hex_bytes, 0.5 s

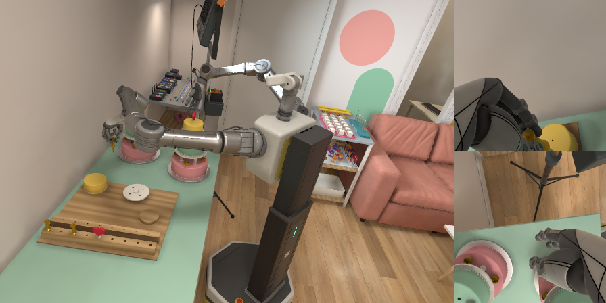R -164 686 1719, -69 41 -59, 31 91 27, 45, tips 26 88 116, 35 145 115, 6 155 121, -23 146 116. L -451 762 1284, -4 100 -2, 93 4 37, 5, tips 17 -39 134, 25 -60 135, 7 -61 135, -11 -47 61. Base. Camera 1027, 7 50 86, 99 -15 0

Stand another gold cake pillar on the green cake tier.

80080080080080080090D800800800800800800800800800800800800CC6B0C64F80180D920FFF7F38027FA800800800800800800800800800800800800
